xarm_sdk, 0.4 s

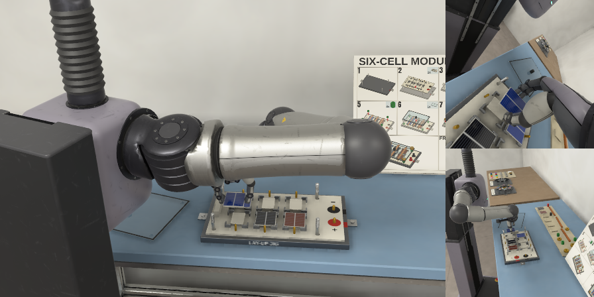R 310 -125 73, -1 3 -100, -34 94 3, 41, tips 13 12 104, 20 66 106, 5 66 105, -8 35 51. Base. Camera -557 -610 694, 77 45 -45, 48 -87 -5
arm.set_servo_cartesian([309.9, -124.8, 73.2, 178.0, 0.4, -160.0])
arm.set_gripper_position(430)
arm.move_thumb(12.6, 12.5, 104.3)
arm.move_index(20.1, 65.7, 105.5)
arm.move_middle(5.0, 66.0, 105.3)
arm.move_ring(-8.1, 34.7, 50.6)
base.move(0.0, 0.0, 0.0)

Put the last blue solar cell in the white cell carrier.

arm.set_servo_cartesian([307.0, -130.8, 44.1, 178.3, 0.0, -159.9])
arm.set_gripper_position(272)
arm.move_thumb(12.8, 17.4, 104.4)
arm.move_index(19.9, 63.0, 105.3)
arm.move_middle(5.0, 63.7, 104.7)
arm.move_ring(-8.1, 34.8, 50.5)
base.move(0.0, -0.1, 0.0)
